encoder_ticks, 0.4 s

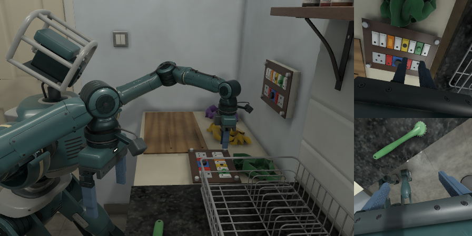R joints 130 61 -97 105 -64 111 -133, 382 -298 249, 0 0 -100, 0 -100 0, 110. L joints 120 30 -121 68 119 -88 48, 562 236 148, -1 0 -100, 32 -95 0, 26. Torso joints 261. Base. Camera 659 -743 617, -26 90 -36, 96 29 2
3522,2740,941,3238,1324,3312,540,110,3408,2393,674,2819,3406,1052,2598,26,261,0,0,2048

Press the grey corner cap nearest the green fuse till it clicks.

3521,2740,940,3239,1324,3311,541,110,3301,2242,691,2594,3411,1057,2545,26,261,0,0,2048
